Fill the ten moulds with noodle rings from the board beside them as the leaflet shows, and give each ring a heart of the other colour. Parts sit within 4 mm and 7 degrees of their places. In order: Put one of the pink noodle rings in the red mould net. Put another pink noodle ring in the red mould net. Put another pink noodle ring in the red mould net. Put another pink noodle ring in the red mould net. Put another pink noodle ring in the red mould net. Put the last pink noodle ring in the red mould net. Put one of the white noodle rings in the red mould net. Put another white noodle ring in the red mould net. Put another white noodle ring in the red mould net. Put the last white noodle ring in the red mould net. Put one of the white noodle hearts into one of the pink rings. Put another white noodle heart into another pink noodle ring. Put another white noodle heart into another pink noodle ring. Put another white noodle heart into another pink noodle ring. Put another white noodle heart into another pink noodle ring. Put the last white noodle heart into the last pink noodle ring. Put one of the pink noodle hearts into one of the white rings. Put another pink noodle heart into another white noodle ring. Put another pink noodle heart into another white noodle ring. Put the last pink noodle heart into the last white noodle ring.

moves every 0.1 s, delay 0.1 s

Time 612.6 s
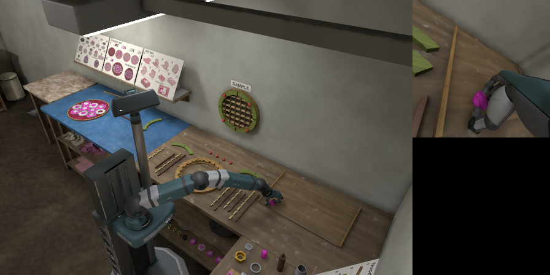C536 R592843554500600500597500526023t516520606i517572607m506544574e485762521

R500495500i501494499m500500497
R499489500t501505499m501500497
R494481502500499500500t500506499m501500497
R488475504i501494499m500500497
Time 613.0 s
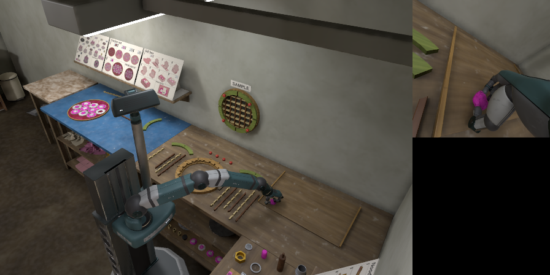C536 R591838554500600500597500526021t517522606i517570607m507544569e483758521

R476473509500497500500t500506499m500500497
R465476514500496500500m500500497
R457481518500495500500
R454486519500495501500m500500497
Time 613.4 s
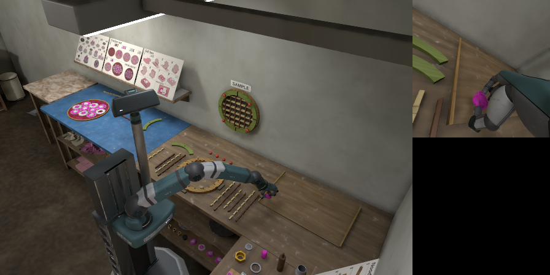C536 R580829558501600500595499530020t516522606i517570608m506544566e474740522

R453490520500495501500
R452492520500495501500
R452493520500494501500m500501499
R452494521500494501500
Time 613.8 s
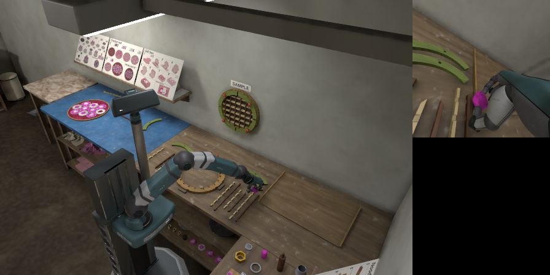C536 R560825566501600500593499538020t516522606i517570608m506544564e462726523

R452494521500493501500
R451494521500493501500
R451494521500493501500
R452494521500492501500
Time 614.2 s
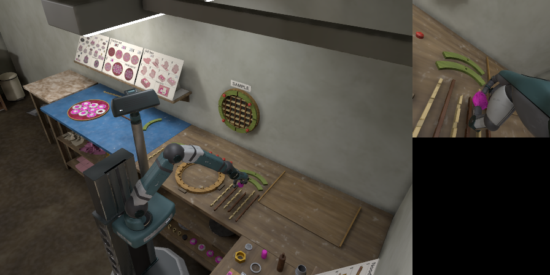C536 R539822574501600500588499547020t516522606i517570608m506545563e450716524

R454494521500492501500
R457495519500493501500
R464496516500494501500
R471497513500495501500
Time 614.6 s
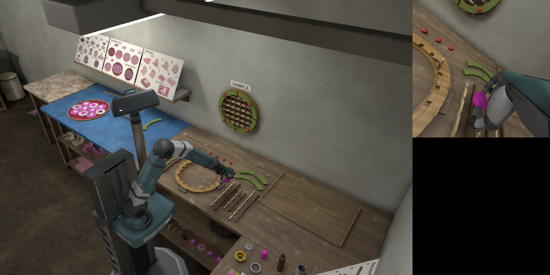C536 R520820581501600500583499556020t516522606i517570608m506545563e440711523

R479498510500496501500
R487498507
R494499504
R498499502500499500500
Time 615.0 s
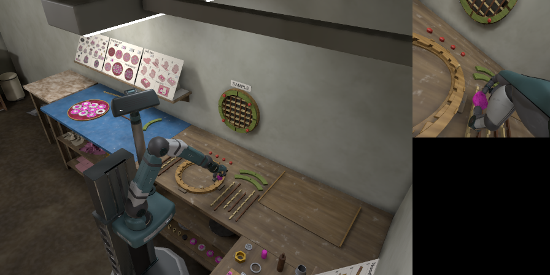C536 R512819584500600500580500560020t516522606i517570608m506545563e437709523

hold
hold
hold
B498500500
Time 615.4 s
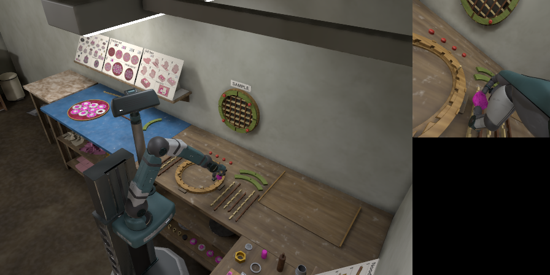C536 R512819584500600500580500560020t516522606i517570608m506545563e437709523

B494500500
B490500500
B485500500
B481500500
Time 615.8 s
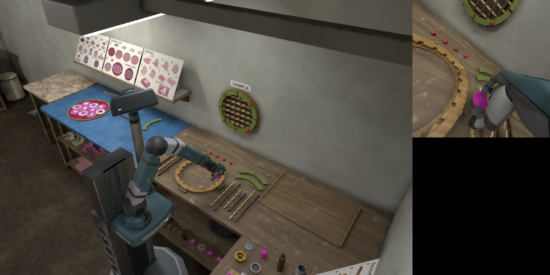C536 R508819587500600500580500560020t516522606i517570608m506545563e434709526

B477500500
B473500500
B469500500
B465500501
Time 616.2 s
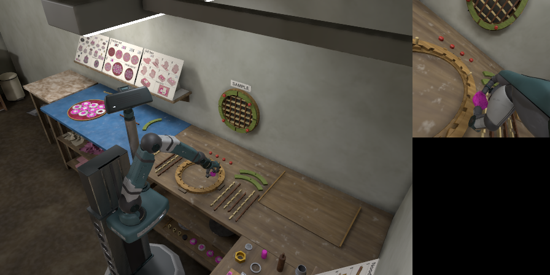C536 R500819594500600500580500560020t516522606i517570608m506545563e425709533

B461500501
B458500501
B455500500
B451500500
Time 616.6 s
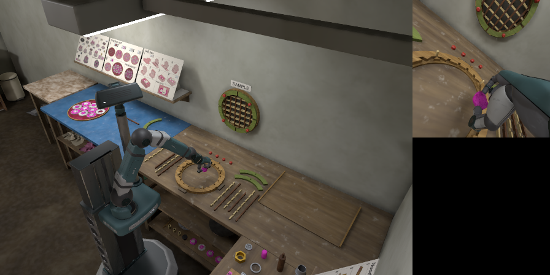C536 R485819605500600500580500560020t516522606i517570608m506545563e411709544

B447500500
B444500501
B441500501
B439500501
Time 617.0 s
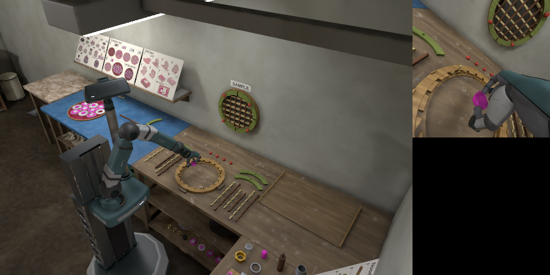C536 R466819620500600500580500561020t516522606i517570608m506545563e391709559

B437500500
B435500500
B432500500
B430500501
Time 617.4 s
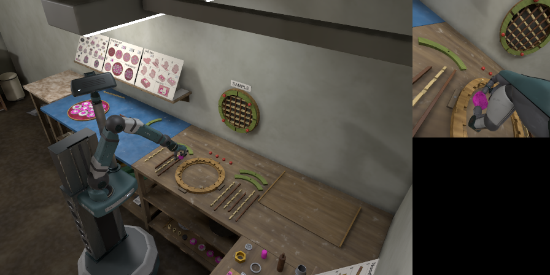C536 R443819637500600500580500561020t516522606i517570608m506545563e369709576

B429500501
B428500501
B426500501
B425500501
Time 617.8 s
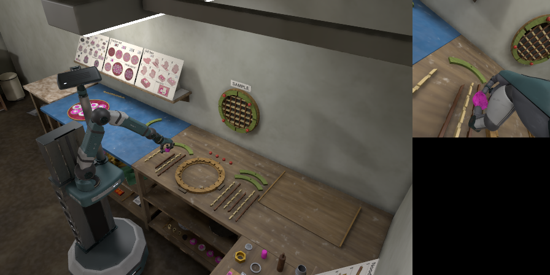C536 R418819657500600500579500561020t516522606i517570608m506545563e344709595

Rt502505499i501494498 B425500500
B424500500
B424500501
B424500501
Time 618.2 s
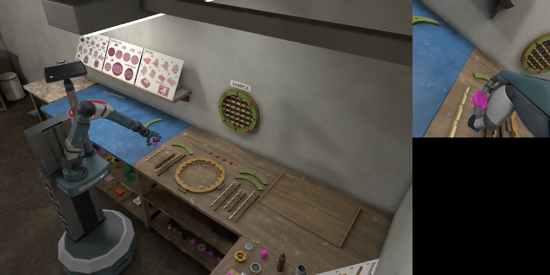C536 R392819677500600500579500561021t518522607i517570608m506545563e318709615

B425500501
B425500500
B426500500
B427500501
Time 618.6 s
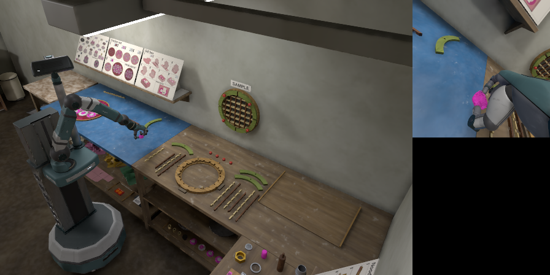C536 R366819697500600500579500561021t518522607i517570608m506545563e292709635

B428500501
B430500501
B432500500
B433500500
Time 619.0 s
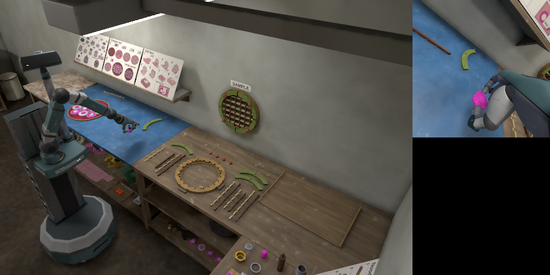C536 R341819715500600500579500561021t518522607i517570608m506545563e267709654

B435500501
B438500501
B442500501
B444500500
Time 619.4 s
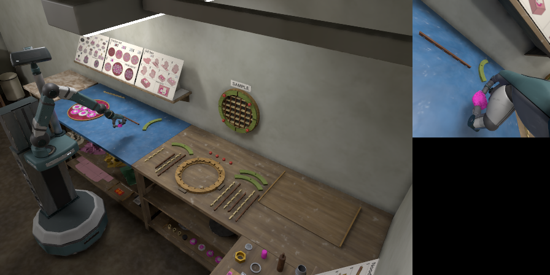C536 R317819734500600500579500561021t518522607i517570608m506545563e245709670

B446500500
B449500500
Rt499505498i500494497 B453500501
B457500501
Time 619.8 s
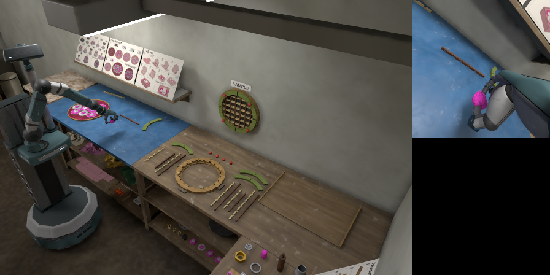C536 R300819747500600500579500561021t518522607i517570608m506545563e228709683

B460500500
B464500500
B468500500
B472500500
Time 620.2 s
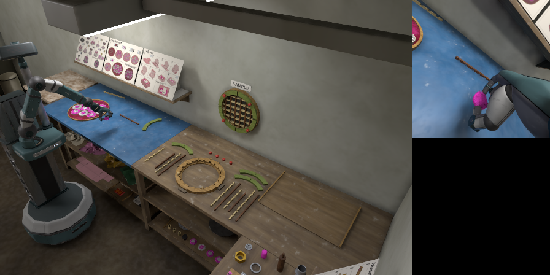C536 R289819755500600500579500561020t517522606i517570607m506545563e215709693

B476500500
B480500500
B484500500
B488500500
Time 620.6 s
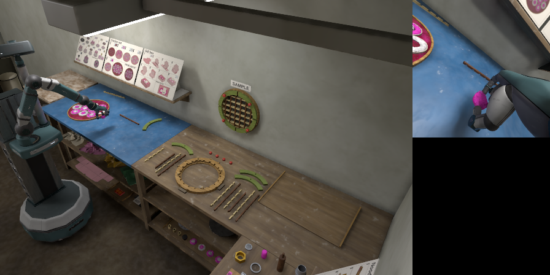C536 R281819761500600500579500561020t517522606i517570607m506545563e207709698

B493500500
hold
hold
hold
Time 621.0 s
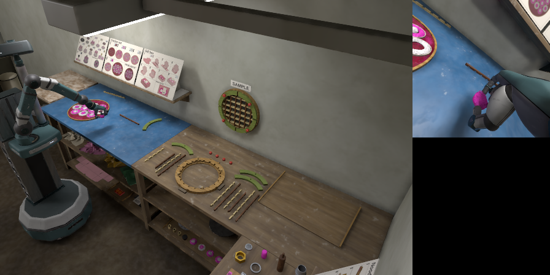C536 R280819762500600500579500561020t517522606i517570607m506545563e206709700

hold
R498501505500499500500
R495502511500498500500
R491503521500496500500
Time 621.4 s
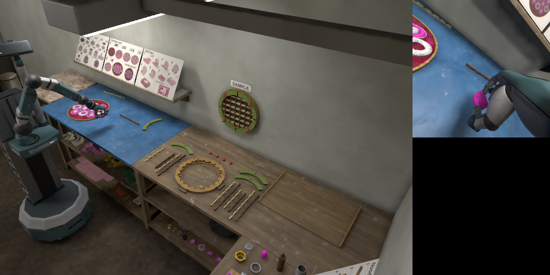C536 R278819765500600500577500563020t517522606i517570607m506545563e206710701

R488505531500493500500
R484507540500491500500
R480507547500491500500
R478508551501490500500
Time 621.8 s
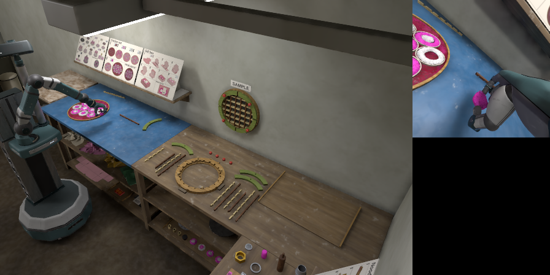C536 R271822782500600499569500573020t517522606i517570607m506545563e207713708

R478508552501490500500
R478509552501491500500
R478509552501491500500
R478510550500492500500
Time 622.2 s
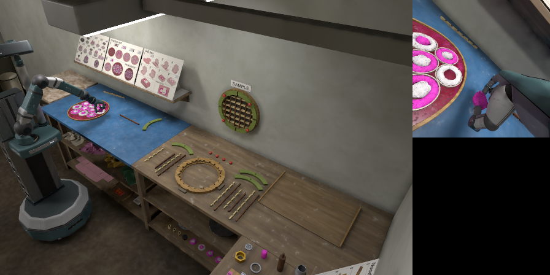C536 R263826802500600500559500581020t517522606i517570607m506545563e207720720

R479511547500492500500
R482511539501494500500
R486511531501496500500
R491510520501497500500
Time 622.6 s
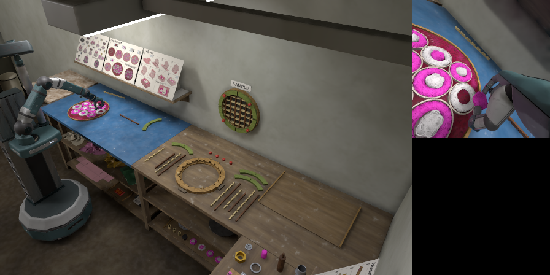C536 R255831819500600499551501586020t517522606i517570607m506545563e207728729

R495508511
R497504504
hold
hold
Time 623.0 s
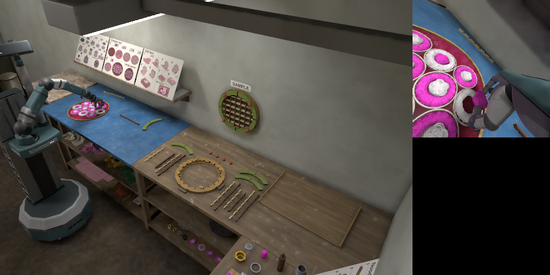C536 R254833821500600500550500587020t517522606i517570607m506545563e207730732

hold
R499504500
R499509501
R498513501500499500500
R498513501
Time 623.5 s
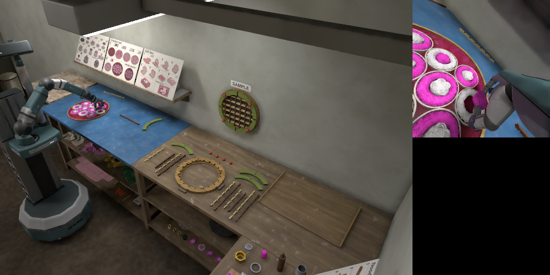C536 R254836822500600500550500587020t517522606i517570607m506545563e208731733

R499510500
R500508500
R500505500t498505499i501494498
R500503500
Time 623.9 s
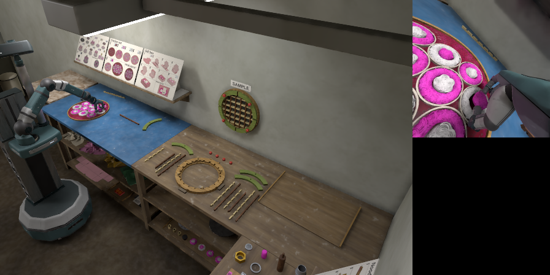C536 R254840822500600500549500587020t517522606i517570607m506545563e208733734

hold
hold
hold
R500498500t500502499i500497499
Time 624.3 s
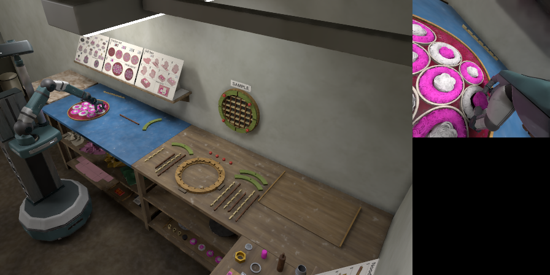C536 R254840822500600500550500587020t515523607i517570607m506545563e208733734

Rt501500500i500499500
R500496500t500498500i500502500
R499495499t498495501i499504500
R499492499t498493501i499507500m500499503
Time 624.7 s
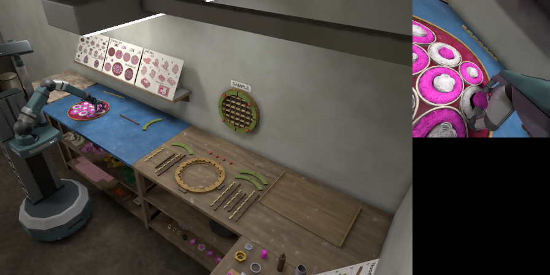C536 R254839822500600500550500587023t516521607i517572608m506545563e208733734

R500489500m500499507
R500487500t501497500m500498507
R500487500t501500499i500501499m500499507
R500492500t501501499m500500505
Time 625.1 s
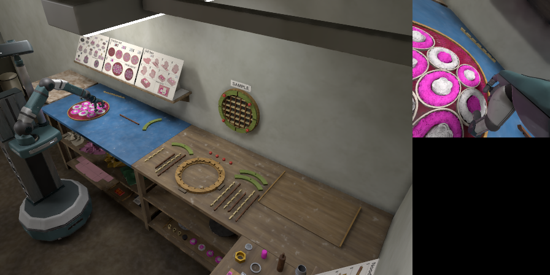C536 R254834822500600500549500587031t515515608i516578608m506543570e207730732

Ri500499500
Rt501500500
Rm500500501
R500499499t500496504i499505507
R500496500t500492512i499515517
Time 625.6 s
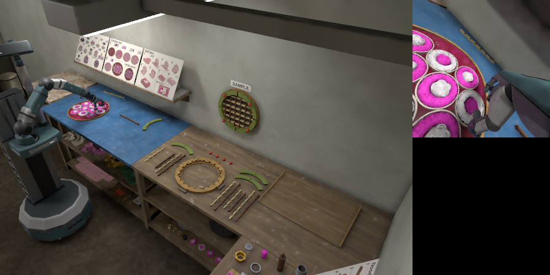C536 R254833822500600500549500587031t516515608i516579609m506543574e207730732

R500490500t500481517i500523516
R499482500t499476512i501518509
R499474499
R499464497t500491500i500505499
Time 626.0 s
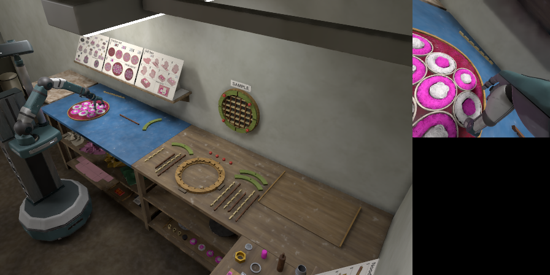C536 R254827822500600500549500587064t515494624i515602625m506543574e205727729

R497458495t500496499
R493456490
R488459484
R483472476
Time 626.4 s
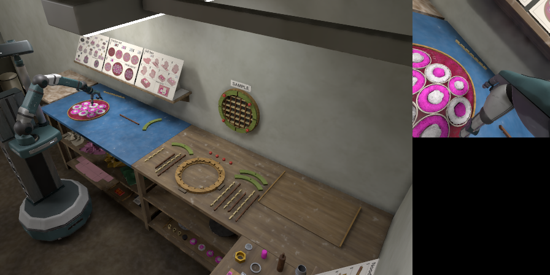C536 R251808817500600500549500587071t515488623i515604624m506543574e200717721

R480485471
R482495473499499500500
R485499478
R490501484
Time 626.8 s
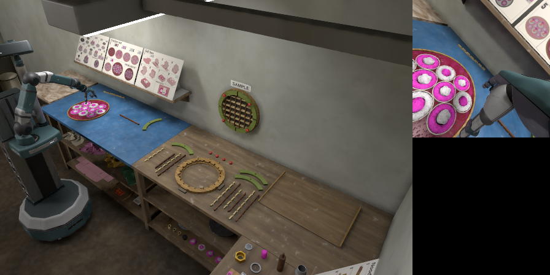C536 R244804807500600500549500587071t515487623i515604624m506543574e194710711

R494500490
R497500496
hold
hold
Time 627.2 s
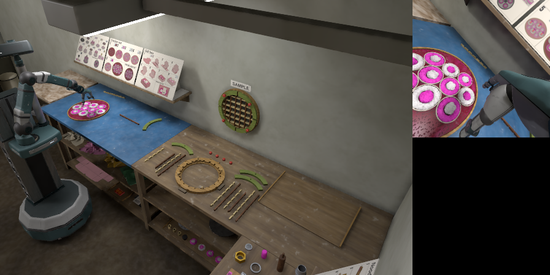C536 R242804803500600500549500587071t515487623i515604624m506543574e193709709

hold
hold
hold
hold
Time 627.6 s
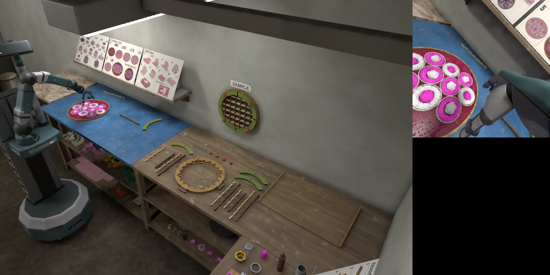C536 R242804803500600500549500587071t515487623i515604624m506543574e193709709

hold
hold
hold
hold
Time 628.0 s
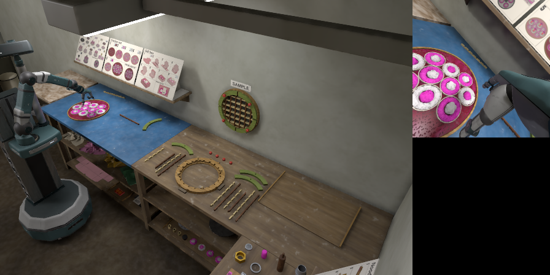C536 R242804803500600500549500587071t515487623i515604624m506543574e193709709

done
